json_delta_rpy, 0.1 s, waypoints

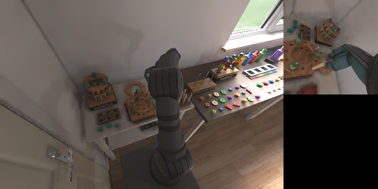R 509 -102 237, 1 0 -100, 64 77 1, 4, tips 13 31 104, 20 47 105, 4 48 105. Base. Camera 12 132 744, 61 -22 -76, -34 -94 0

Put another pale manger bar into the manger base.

{"arm": {"position": {"x": 2.3, "y": 123.9, "z": -4.1}, "rotation": {"roll": 0.0, "pitch": 0.8, "yaw": 0.0}, "grip": 0.00, "thumb": {"thumb_x": -0.9, "thumb_y": 10.0, "thumb_z": -3.0}, "index": {"index_x": -1.1, "index_y": -4.3, "index_z": -1.8}, "middle": {"middle_x": 0.6, "middle_y": -4.5, "middle_z": -2.4}}, "base": {"forward": 0.7, "left": -0.4, "turn_left": 0.0}}
